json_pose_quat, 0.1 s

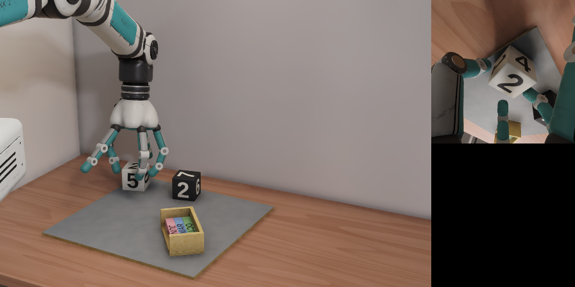R 720 -120 52, -21 2 -98, -39 -92 6, 63, tips 0 -40 146, 113 -36 129, 23 32 147, -23 32 147, -112 -36 130. Base. Camera -652 -427 618, 94 9 -34, 10 -100 1
{"arm": {"position": [0.720, -0.120, 0.052], "rotation": [0.011, 0.974, -0.200, -0.104], "gripper": 0.063, "thumb": [0.000, -0.040, 0.146], "index": [0.113, -0.036, 0.129], "middle": [0.023, 0.032, 0.147], "ring": [-0.023, 0.032, 0.147], "little": [-0.112, -0.036, 0.130]}, "base": [0.000, 0.000, 0.000]}

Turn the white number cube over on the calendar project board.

{"arm": {"position": [0.719, -0.120, 0.052], "gripper": 0.051, "thumb": [0.000, -0.033, 0.146], "index": [0.112, -0.037, 0.129], "middle": [0.019, 0.026, 0.147], "ring": [-0.018, 0.026, 0.147], "little": [-0.113, -0.036, 0.129]}}
